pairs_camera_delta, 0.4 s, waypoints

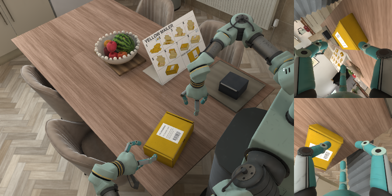R 227 36 1196, 8 65 76, 85 35 -39, 70, tips 0 -43 147, 38 22 147, -38 22 147. L -11 241 1069, 63 -14 77, -29 87 40, 88, tips 0 52 146, 45 -25 146, -45 -26 146. Base. Camera 1127, -9 -65 -75

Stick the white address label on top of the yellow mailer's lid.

R: position x=+59 y=-65 z=+13 rotation rx=-0.7 ry=+0.9 rz=-0.7 grip=-1 thumb thumb_x=+0 thumb_y=+0 thumb_z=+0 index index_x=+0 index_y=+0 index_z=+0 middle middle_x=+0 middle_y=+0 middle_z=+0 | L: position x=+0 y=+0 z=+0 grip=+1 thumb thumb_x=+0 thumb_y=+0 thumb_z=+0 index index_x=+0 index_y=+0 index_z=+0 middle middle_x=+0 middle_y=+0 middle_z=+0 | base forward=+0 left=+0 turn_left=+0.0
